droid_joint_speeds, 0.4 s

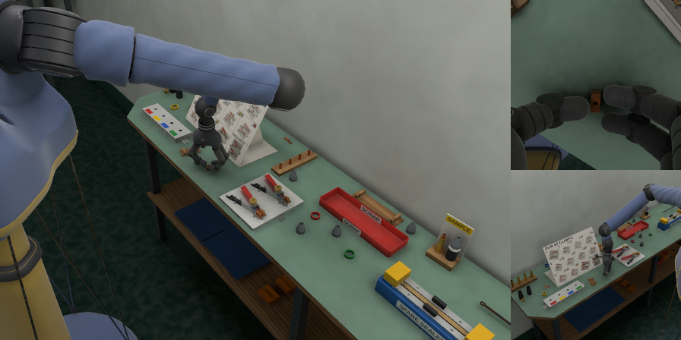R joints 54 61 -86 106 -67 -24 -137, 581 -411 15, 0 0 -100, -6 -100 0, 12, tips 0 -18 158, 15 16 160, -15 17 160. Torso joints 912. Base. Camera -801 -862 1163, 77 15 -63, 21 -98 2

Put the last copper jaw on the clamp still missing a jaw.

[0.00, 0.00, 0.00, 0.00, 0.00, 0.00, 0.00, 1.00, 0.000, 0.018, 0.000, 0.000, -0.015, 0.000, 0.000, -0.020, 0.000, 0.000, 0.000, 0.000, 0.000]
